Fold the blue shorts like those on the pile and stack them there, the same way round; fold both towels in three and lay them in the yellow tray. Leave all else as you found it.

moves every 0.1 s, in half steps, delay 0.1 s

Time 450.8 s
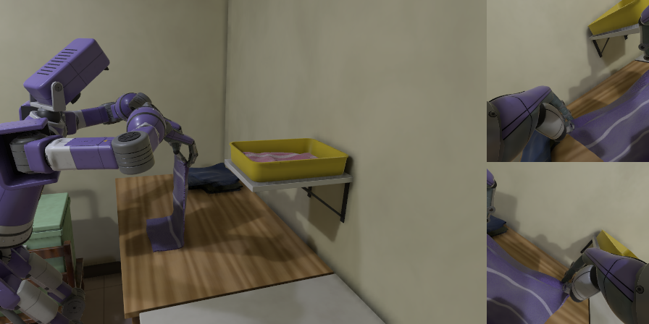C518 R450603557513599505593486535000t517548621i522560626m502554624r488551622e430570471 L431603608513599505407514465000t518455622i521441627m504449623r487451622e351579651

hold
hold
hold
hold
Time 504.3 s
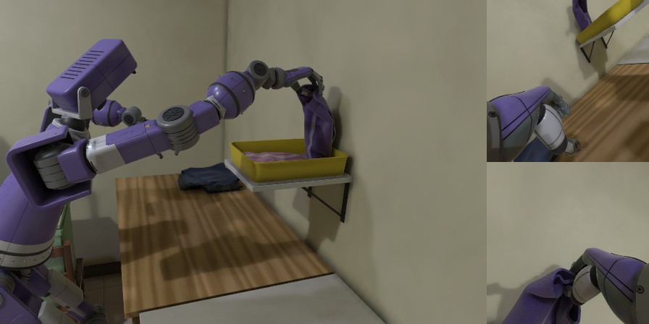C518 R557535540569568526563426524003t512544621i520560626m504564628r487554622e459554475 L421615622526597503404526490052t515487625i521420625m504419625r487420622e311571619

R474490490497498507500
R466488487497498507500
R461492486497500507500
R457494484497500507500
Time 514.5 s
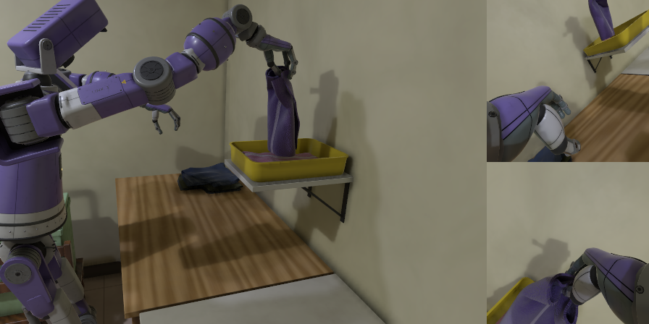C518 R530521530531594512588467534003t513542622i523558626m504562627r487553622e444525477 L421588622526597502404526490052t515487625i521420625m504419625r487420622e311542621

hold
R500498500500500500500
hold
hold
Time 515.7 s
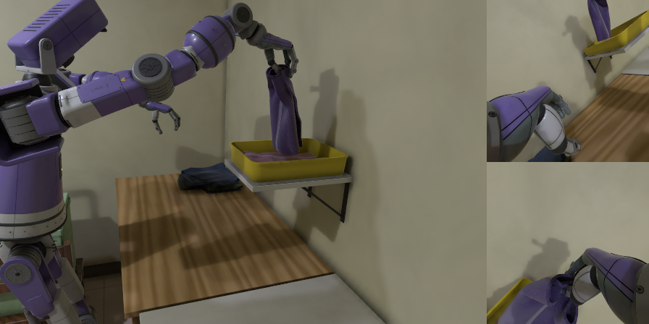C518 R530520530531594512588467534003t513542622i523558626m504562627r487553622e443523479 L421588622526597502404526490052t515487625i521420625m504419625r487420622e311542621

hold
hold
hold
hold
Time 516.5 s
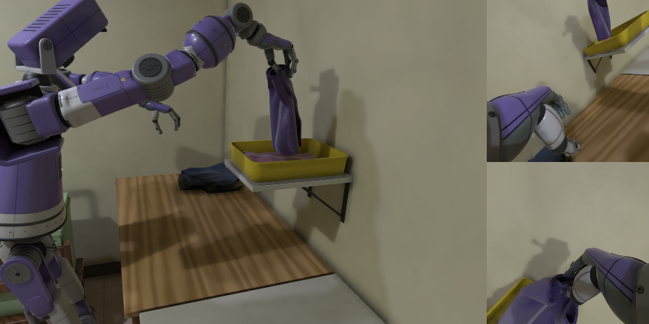C518 R530520530531594512588467534003t513542622i523558626m504562627r487553622e443523479 L421588622526597502404526490052t515487625i521420625m504419625r487420622e311542621

hold
hold
hold
hold
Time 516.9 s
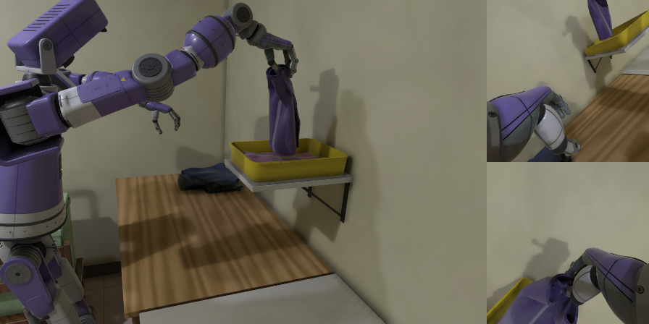C518 R530520530531594512588467534003t513542622i523558626m504562627r487553622e443523479 L421588622526597502404526490052t515487625i521420625m504419625r487420622e311542621

B502500500
B504500500
B506500500
B507500500
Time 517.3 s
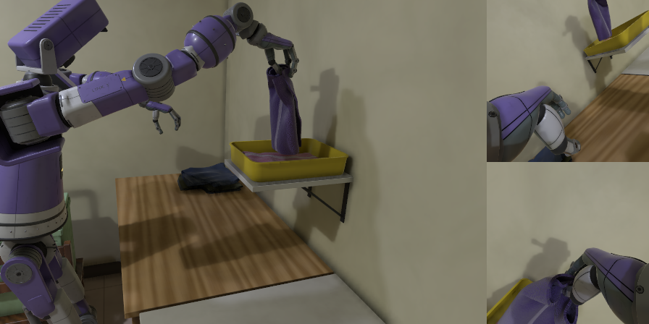C518 R531520530531594512588467534003t513542622i523558626m504562627r487553622e444523479 L422588623526597502404526490052t515487625i521420625m504419625r487420622e312542621

B508500500
B509500500
B510500500
B511500500
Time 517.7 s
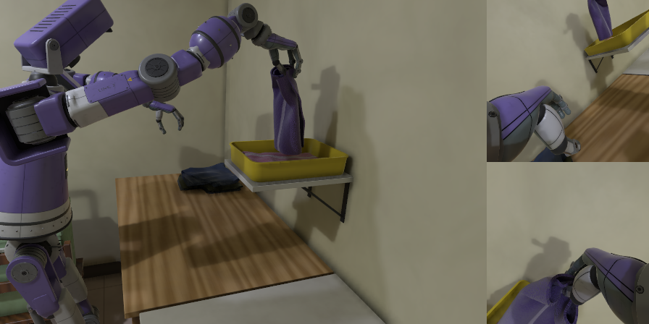C518 R534520532531594512588467534003t513542622i523558626m504562627r487553622e447523480 L426588624526597502404526490052t515487625i521420625m504419625r487420622e315542622

B511500500
B510500500
B510499500
B510499500
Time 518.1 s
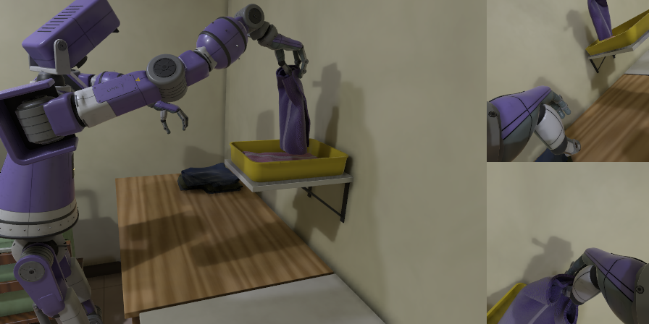C518 R539520533531594512588467534003t513542622i523558626m504562627r487553622e451523482 L430588625526597502404526490052t515487625i521420625m504419625r487420622e319542624

B509500500
B508500500
B507500500
B505500500
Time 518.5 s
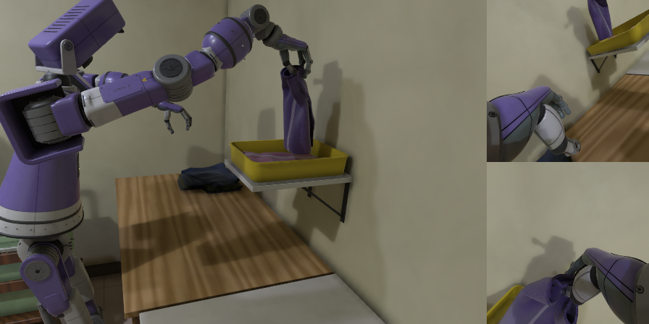C518 R543520535531594512588467534003t513542622i523558626m504562627r487553622e455523483 L434588627526597502404526490052t515487625i521420625m504419625r487420622e323542625

B503500500
hold
hold
hold
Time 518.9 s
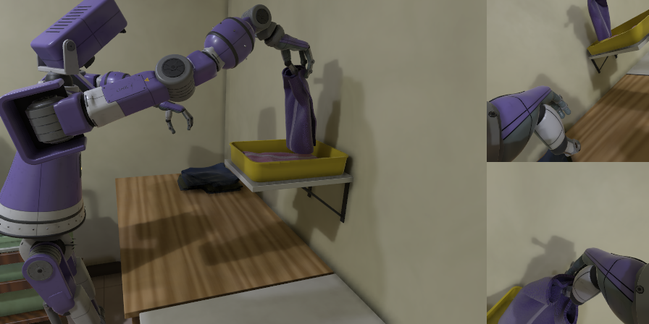C518 R543520535531594512588467534003t513542622i523558626m504562627r487553622e456523483 L434588627526597502404526490052t515487625i521420625m504419625r487420622e324542626

hold
hold
hold
hold
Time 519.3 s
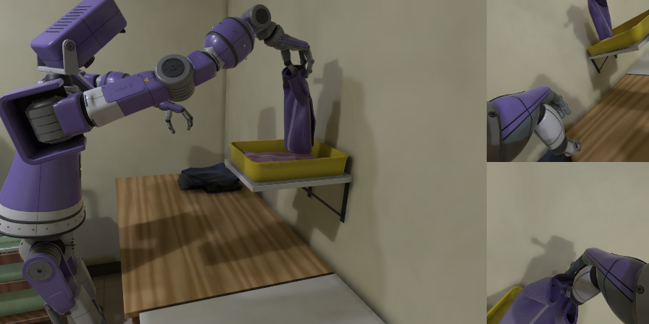C518 R543520535531594512588467534003t513542622i523558626m504562627r487553622e456523483 L434588627526597502404526490052t515487625i521420625m504419625r487420622e324542625

hold
hold
hold
hold
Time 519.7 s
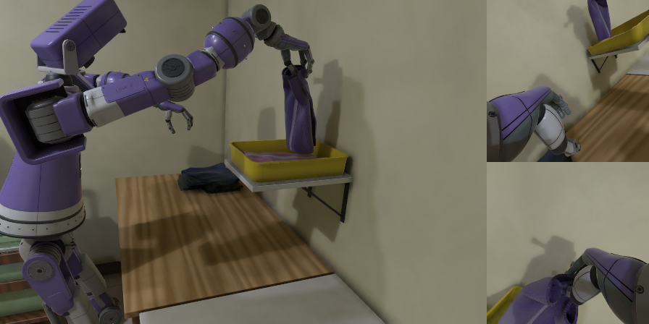C518 R543520535531594512588467534003t513542622i523558626m504562627r487553622e456523483 L434588627526597502404526490052t515487625i521420625m504419625r487420622e324542625

hold
hold
hold
hold
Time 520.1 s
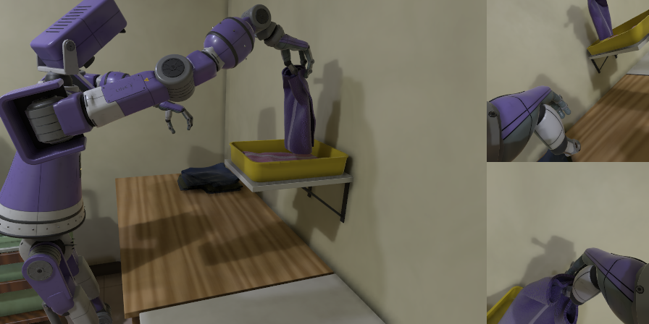C518 R543520535531594512588467534003t513542622i523558626m504562627r487553622e456523483 L434588627526597502404526490052t515487625i521420625m504419625r487420622e324542625

hold
hold
hold
hold
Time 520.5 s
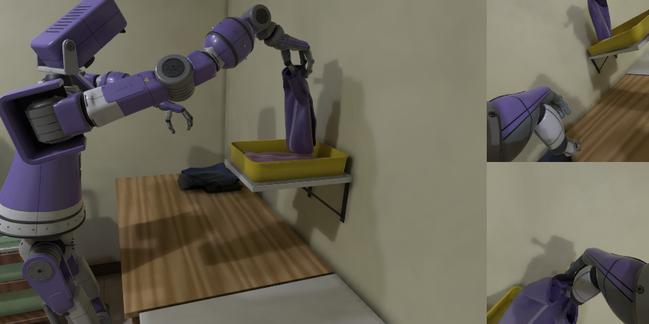C518 R543520535531594512588467534003t513542622i523558626m504562627r487553622e456523483 L434588627526597502404526490052t515487625i521420625m504419625r487420622e324542625

hold
hold
hold
hold
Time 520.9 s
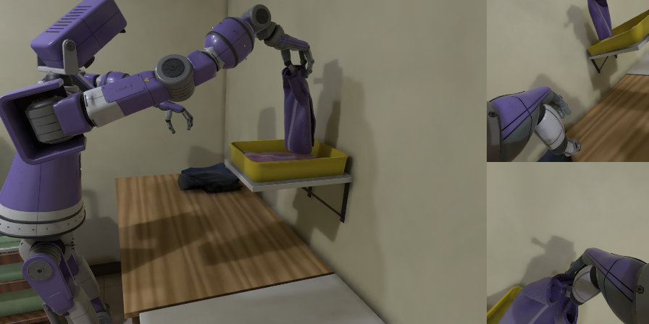C518 R543520535531594512588467534003t513542622i523558626m504562627r487553622e456523483 L434588627526597502404526490052t515487625i521420625m504419625r487420622e324542625

hold
hold
hold
hold
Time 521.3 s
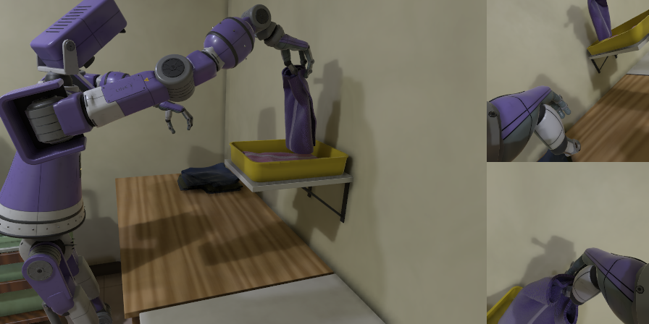C518 R543520535531594512588467534003t513542622i523558626m504562627r487553622e456523483 L434588627526597502404526490052t515487625i521420625m504419625r487420622e324542625

hold
hold
hold
R504502501502500498500
R510504502503500493500
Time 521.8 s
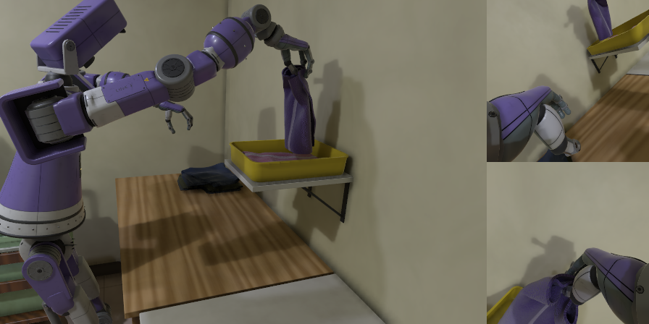C518 R543520535531594512588467534003t513542622i523558626m504562627r487553622e456523483 L434588627526597502404526490052t515487625i521420625m504419625r487420622e324542625

R519506503503500491500
R523506505504500489500
R525506506504500487500
R525506506504500487500
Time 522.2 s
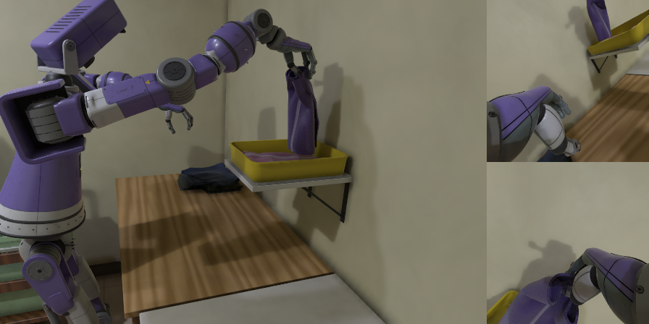C518 R547521536536592514586461533003t513542622i523558626m504562627r487553622e457525483 L434588627526597502404526490052t515487625i521420625m504419625r487420622e324542625

R525506506506500487500
R527506508506500487500
R529508508506500487500r500499499
R527506508504500487500i497473487
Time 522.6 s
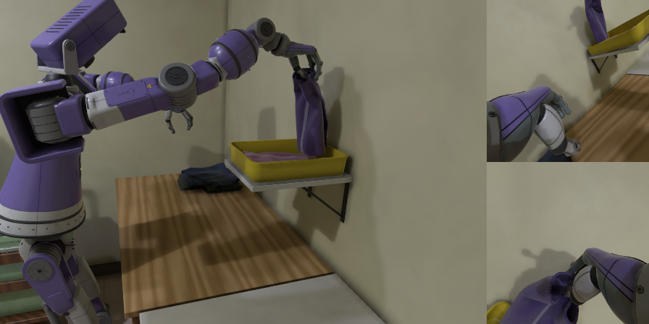C518 R553523537545588517582452531003t513543622i523559626m504562627r487553622e458528483 L434588627526597502404526490052t515487625i521420625m504419625r487420622e324542626

R527506508506500485500
R526504510506500485500m501481491
R527506508506500485500t509537477
R528504510506500485500
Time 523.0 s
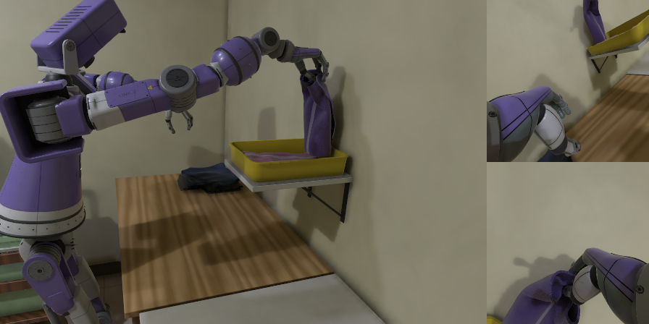C518 R559524539553583520577444529003t512543622i521559626m503563627r487553622e457529485 L434588627526597502404526490052t515487625i521420625m504419625r487420622e324542625

R526504508506500487500
R520502509504500487500
R513500504502500490500
R509502503501500494500
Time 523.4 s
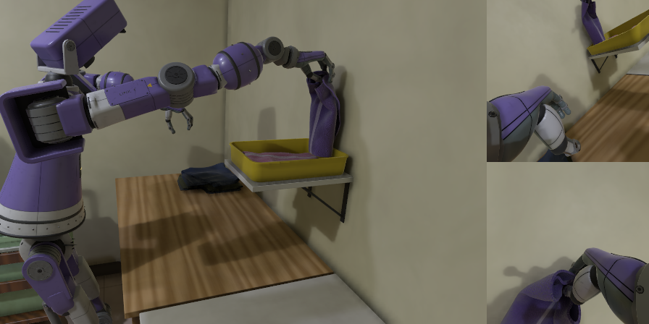C518 R564524541560576523571436527003t512543622i521560626m503563627r487553622e455528489 L434588627526597502404526490052t515487625i521420625m504419625r487420622e324542625

R506502499501500496500i498471486
hold
Rr500498500
hold
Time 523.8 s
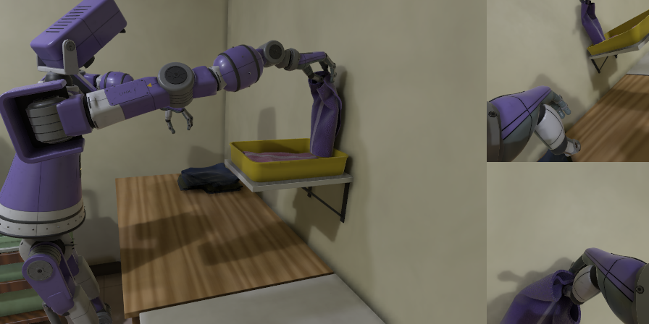C518 R565525541563574524569433527002t513543622i522559626m503563627r487553622e455528490 L434588627526597502404526490052t515487625i521420625m504419625r487420622e324542625

Ri497472486m502480491
hold
hold
hold
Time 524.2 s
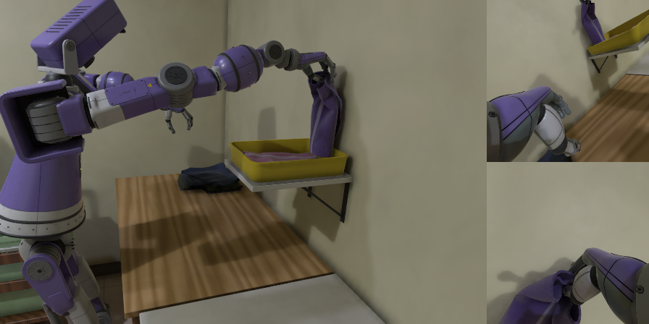C518 R565525541563574524569433527002t513543622i522559626m503562628r487552622e455528490 L434588627526597502404526490052t515487625i521420625m504419625r487420622e324542625

hold
hold
hold
R500508502500500502500
R500516502
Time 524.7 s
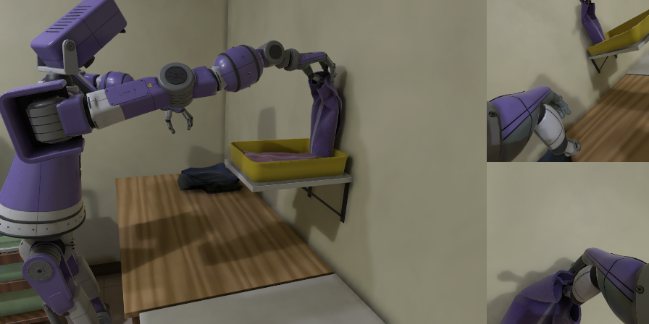C518 R565525541563574524569433527002t512543622i521559626m503562628r487552622e455528490 L434588627526597502404526490052t515487625i521420625m504419625r487420622e324542625

R494520501499500506500
R487522494496500511500
R474516492496500513500e521532454
R466512489496500511500e521532448
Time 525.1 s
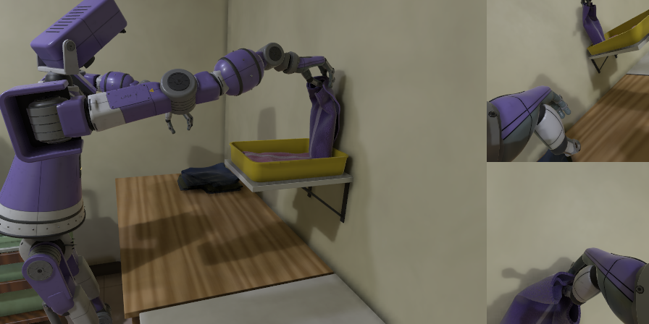C518 R564528541559577523572437528002t512543622i521559626m503562628r487552622e458533487 L434588627526597502404526490052t515487625i521420625m504419625r487420622e324542626

R460512488496500511500
R460508488497500509500
R462510488497500509500i498472486
R462508490497500509500t509538477
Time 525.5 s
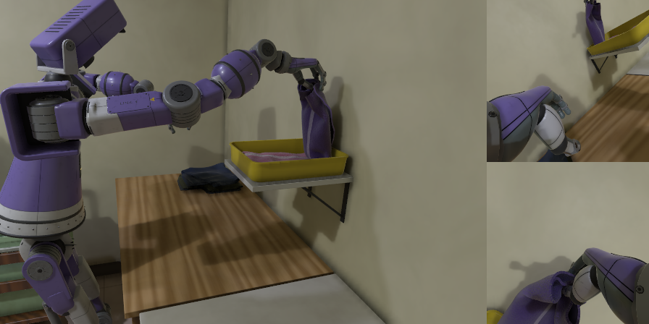C518 R556531538554582520577443529002t512543622i521559626m503562628r487552622e461539477 L434588627526597502404526490052t515487625i521420625m504419625r487420622e324542625

R462508490497498509500
R462512490
R462514488499500504500
R464516487499500504500
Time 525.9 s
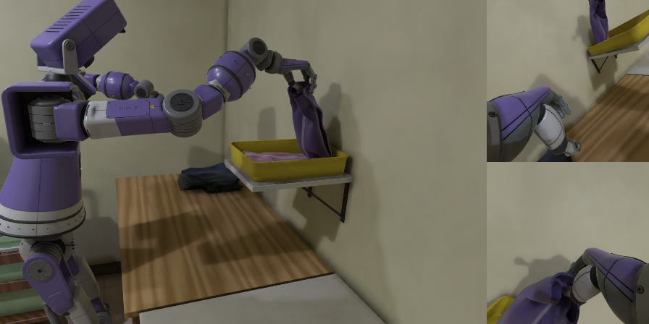C518 R548533536550585519579447530002t513543622i521559626m503562628r487552622e463544470 L434588627526597502404526490052t515487625i521420625m504419625r487420622e324542625

R464518489499500504500
R464520489499500504500
R466522491499500504500
R468524491499500506500
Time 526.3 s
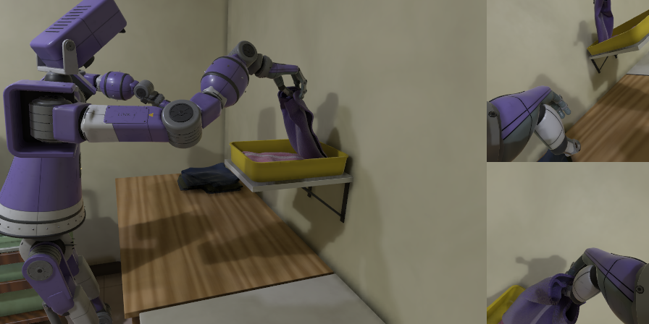C518 R540537534548586518580449530002t513543623i521559626m503562628r487552622e463549464 L434588627526597502404526490052t515487625i521420625m504419625r487420622e324542625

R470526490499500506500e500514476
R470528490499500504500
R472530490497500505500
R474530492
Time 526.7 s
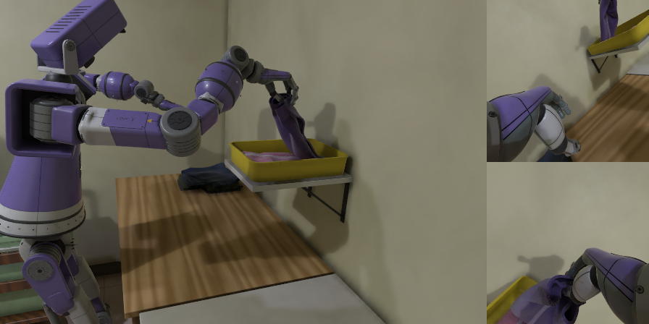C518 R533543531545588517582452531002t513543623i521559626m503562628r487552622e463554458 L434588627526597502404526490052t515487625i521420625m504419625r487420622e324542626

R475532494499500504500
R473532494499500506500
R474530492497500507500
R476530491497500507500
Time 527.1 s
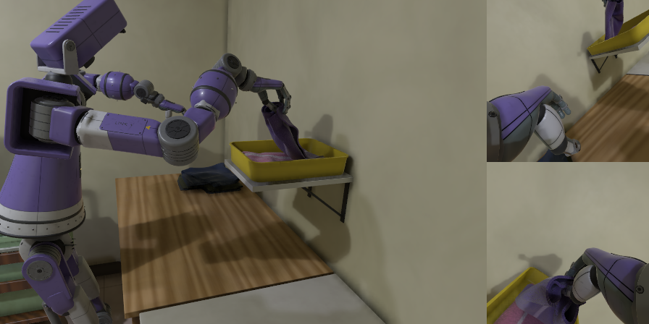C518 R528549530543589516583454531002t513543623i521559626m503562627r487552622e463558455 L434588627526597502404526490052t515487625i521420625m504419625r487420622e324542625

R475534494497498509500
R475534494497498509500i498472486
R477532493497500509500
R477532493497500509500
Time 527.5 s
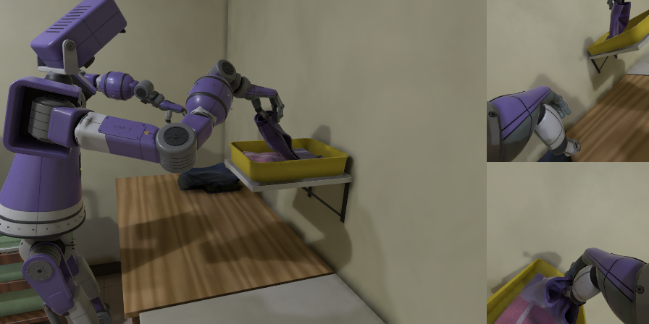C518 R522556528538591515585459533002t513542623i521559626m503562627r487551622e462561452 L434588627526597502404526490052t515487625i521420625m504419625r487420622e324542625

R477534493496500511500
R477534493494500513500
R477532493494500515500
R477532493494500515500e499502492
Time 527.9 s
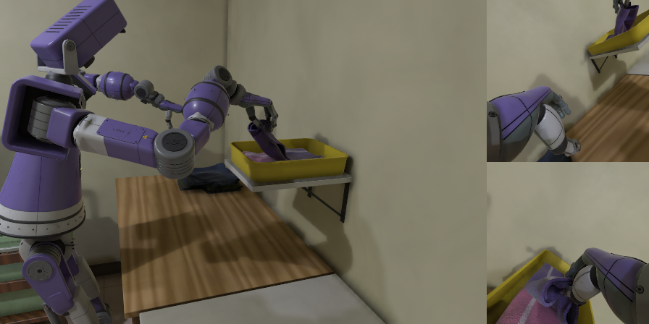C518 R517563527531594512588466533002t513542623i521558626m503562627r487551622e461564450 L434588627526597502404526490052t515487625i521420625m504419625r487420622e324542625

R479534493494500515500t509539476
R481534495494500517500
R485530496494500517500
R488526498494500515500
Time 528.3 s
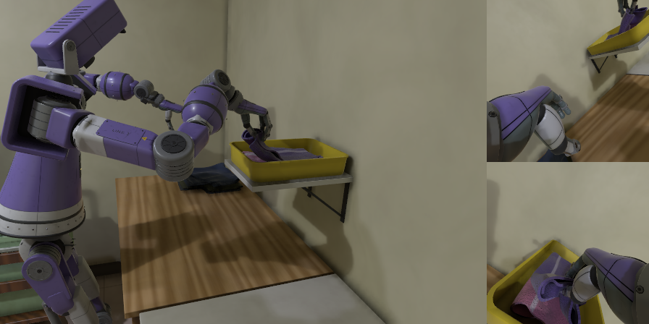C518 R512570525521597508591477535002t513542623i521558626m503561627r487551622e461565449 L434588627526597502404526490052t515487625i521420625m504419625r487420622e324542626

R492520499494500513500
R494516499496500511500
hold
hold
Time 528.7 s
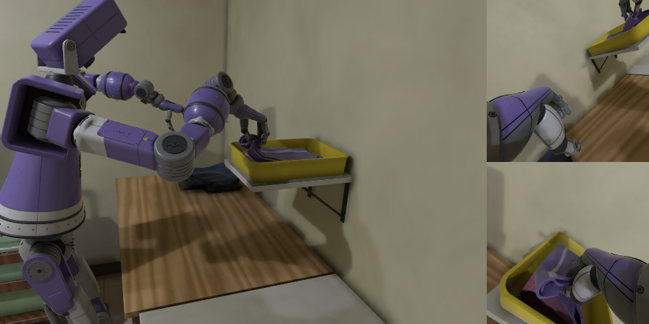C518 R510575525512599504593488535002t513542623i521558626m503561627r487551622e461565450 L434588627526597502404526490052t515487625i521420625m504419625r487420622e324542625

R500500500
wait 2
R502506500498500502500
R504514499497500507500
R506518501497500507500
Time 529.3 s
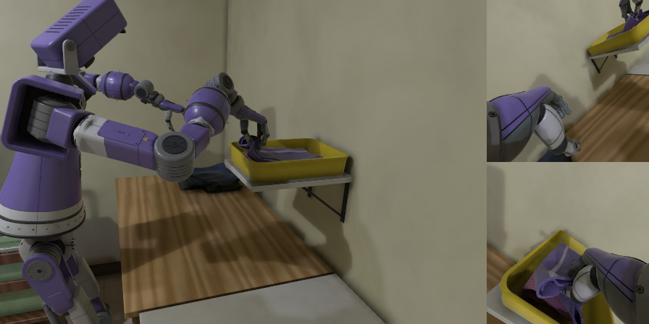C518 R510576525510599504593489535002t513542623i521558626m503561627r487551622e461566451 L434588627526597502404526490052t515487625i521420625m504419625r487420622e324542625

R506514501499500504500t508539476
R504510501t507530484i499479490m501486493r500502500
R504504501t504511496i499491497m501492497r500505500
R505502503t503491501i502505499m501502498r500512500
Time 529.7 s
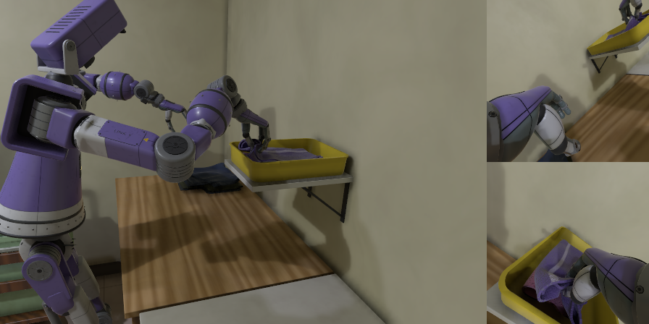C518 R511579525507600503593492535003t511541623i517558625m503561627r487552622e461566451 L434588627526597502404526490052t515487625i521420625m504419625r487420622e324542625

R507498503t505494501i504501500m501498498r500506500
R507494503t504489501i502506500m501503498r500508500
R506490501t503494500i501502500m500501499r500502500
R509484503t502489500i501507500m500507500r500507500
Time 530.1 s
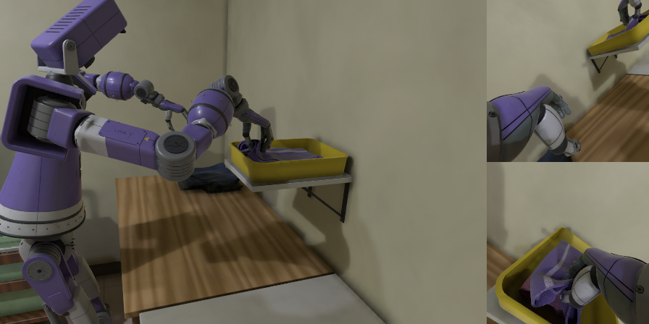C518 R512578525507600503593492535016t515531624i521562626m504562625r487562622e461566452 L434588627526597502404526490052t515487625i521420625m504419625r487420622e324542626

R509478503t500498500i500502500m500502501r500503500
R511470504t499496500i499506500m500506501r500507500
R511466506502500498500t499499500i499503500m500503500r500504500
R515460506501500496500t499497500i500504500m500505500r500505500
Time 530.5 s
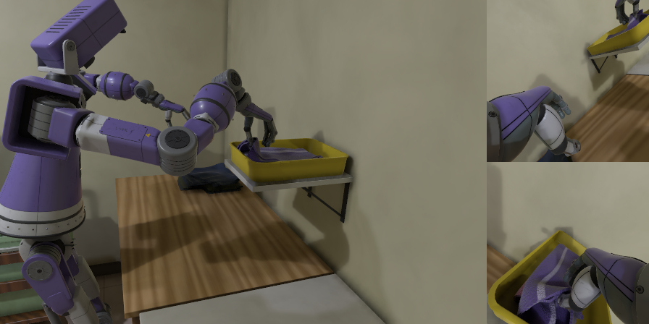C518 R514573526507600503593492535027t516525624i521568625m504567626r487568622e462563454 L434588627526597502404526490052t515487625i521420625m504419625r487420622e324542625

R515458506501500494500
R515462506501500494500
R513468506501500496500i500501500
R510478502502500498500
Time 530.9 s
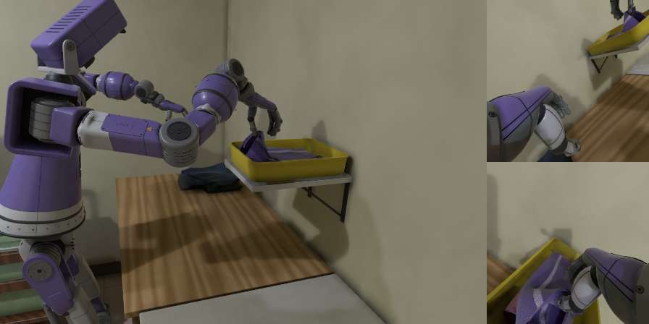C518 R517565527511599504593488535033t515523624i521570625m504571625r487572622e463559457 L434588627526597502404526490052t515487625i521420625m504419625r487420622e324542625

R506486501
hold
hold
hold
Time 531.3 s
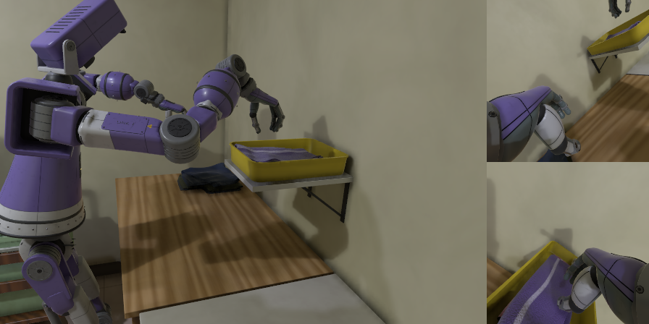C518 R519562528512599504593488535033t515523624i521571626m504571625r487572622e463557459 L434588627526597502404526490052t515487625i521420625m504419625r487420622e324542625

hold
hold
hold
R500502500
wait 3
R495494497t500498500i500502500m500502500r501502500 Lt500502500i500498500m500499500r500498500
R489486492500500498500 Lm500498500r500497500
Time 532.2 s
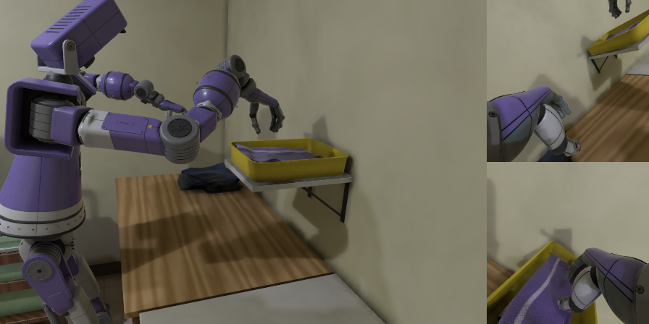C518 R519563528512599504593488535033t515523624i521571626m504571625r487572622e463557458 L434588627526597502404526490052t515487625i521420625m504419625r487420622e324542625

R480478489502500498500t500494500i500505500m500505500r500505500 Lt500504500i500495500m500496500r500495500
R476476485502500498500t500498500i500502500m500502500r500502500 Lt500502500i500498500m500498500r500498500
R473474482502500498500t500493500i500506500m500506500r500506500e499490478 Lt500506500i500494500m500494500r500495500
R473474482502500498500t500498500i500502500m500502500r500501500e498488476 Lt500503500i500498500m500498500r500498500
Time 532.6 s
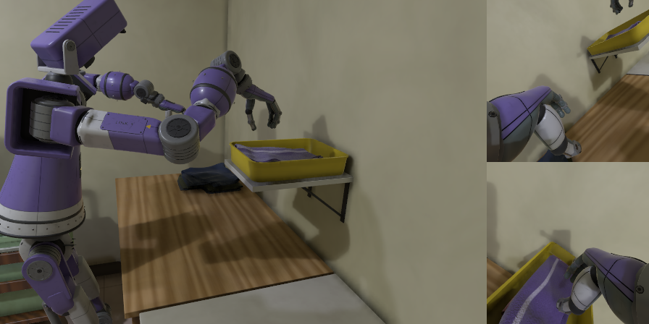C518 R515559526513599505593486535041t515519624i521575626m504575626r488576622e463556456 L434588627526597502404526490058t515490625i521416625m504416625r487416622e324542625

R470474478501500496500t500493500i500507500m500507500r500506500 Lt500507500i500493500m500493500r500493500
R468478478t500499500i500501500m500501500r500501500 Lt500502500i500498500m500498500r500498500
R468482476501500496500t500494500i500506500m500506500r500507500 Lt500507500i500493500m500493500r500493500
R466484475501500496500t500498500i500501500m500501500r500502500 Lt500503500i500498500m500497500r500497500
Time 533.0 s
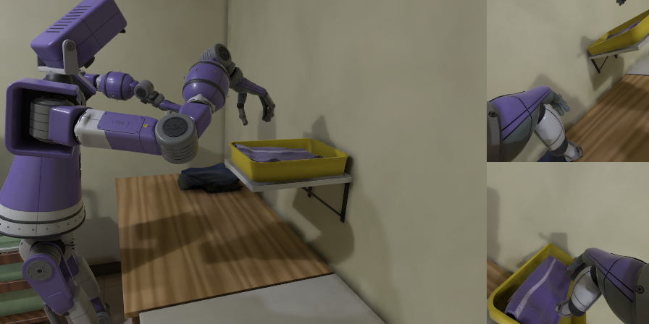C518 R509554521516599506592483535052t515514624i521580626m504580626r488580622e462555451 L434588627526597502404526490070t515495625i521411625m504411625r487410622e324542626

R465488471503500493500t500493500i500507500m500507500r500507500 Lt500507500i500493500m500493500r500493500
R465488471503500493500t500498500i500502500m500502500r500501500 Lt500503500i499497500m500497500r501497500
R467490471503500491500t500493500i500507500m500507500r500506500 Lt500506500i499494500m500495500r501495500
R467490471503500491500t500498500i500502500m500502500r500502500 Lt500503500i500497500
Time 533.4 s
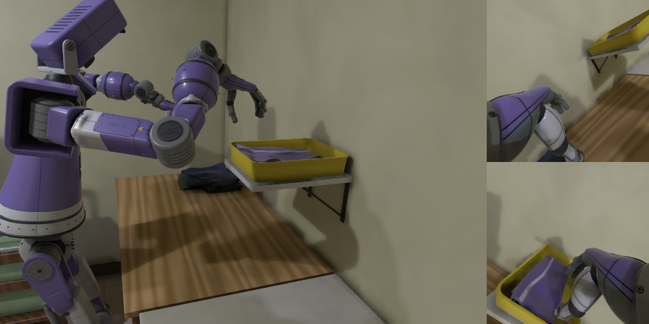C518 R502551516521598508591478535061t515509624i521585626m504585626r488586622e461556445 L434588627526597502404526490082t515502625i521405625m504405625r487404622e324542626

R467492469503500491500t500493500i500507500m500507500r500507499 Lt500505500i500496500m500495500r500495500
R467492469503500493500t500497500i500502500m500503500r500503499 Li500497500
R469492466503500493500t500492500i500507500m500507500r500508500 Lt500504499i500496500m500496500r500496499
R469494468503500493500t500497500i500503500m500503500r500503500 Lm500497500r500497499
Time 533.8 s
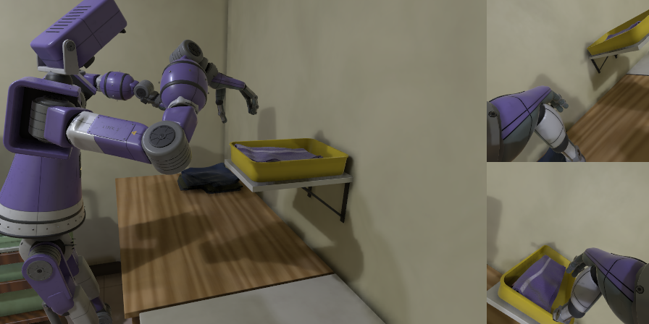C518 R495549510527596510590471534073t515503625i521591626m504591626r488591621e459557437 L434588627526597502404526490092t515507625i521400625m504400625r488399622e324542625

R469496466503500493500t500492500i500508500m500507500r500508500 Lt500503499i500498499m500496500r500496500
R471498468503500493500t500497500i500504500m500504500r500503500 Lm500498500r500498500
R475498469501500494500t500492499i500508499m500508499r500508500 Lt501502499i500498499m500497500r500498500
R480500475501500496500t500497500i499503500m500504500r500504500 Lt501501500i500499500m500499500r499500500
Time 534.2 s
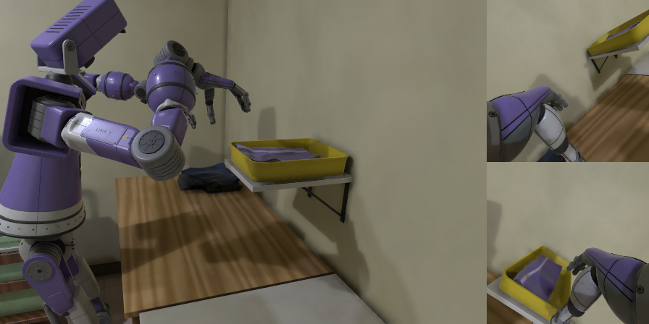C518 R489548503532594513588465533087t515496625i522598626m504597626r487598622e456558430 L434588627526597502404526490096t515510624i521397625m504396625r488395622e324542625

R485498480501500496500t501493499i500506499m500508500r500507500 Lt500502500i500498500m500498500r500498500
R488500486m500505500r500505500
R493500493i500503499 Lt500501500
hold
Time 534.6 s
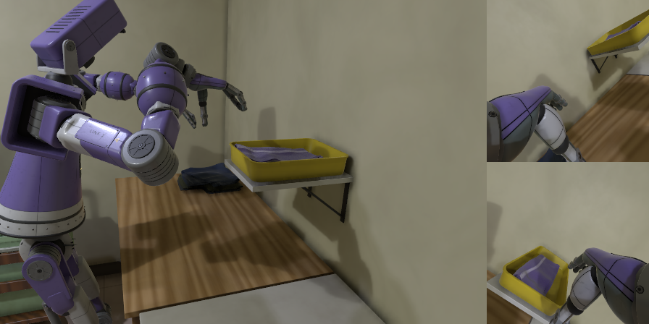C518 R486548498535593513587462533096t515489624i521604625m504605626r487606622e453559424 L434588627526597502404526490096t515512623i521394624m504394625r487393621e324542625

Rt500499500
hold
hold
hold
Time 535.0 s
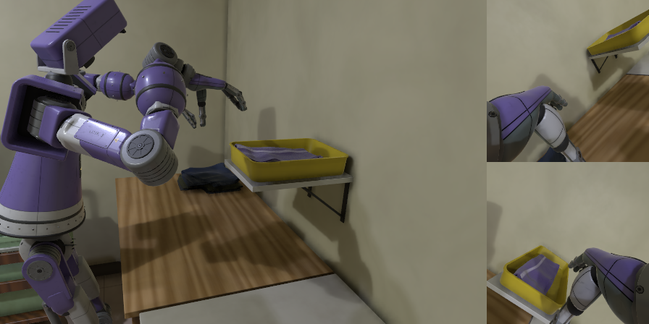C518 R485548498535593513587463533096t515487623i521606624m504606625r487607622e453559424 L434588627526597502404526490096t515512623i521394624m504394625r488393621e324542625

hold
hold
hold
hold
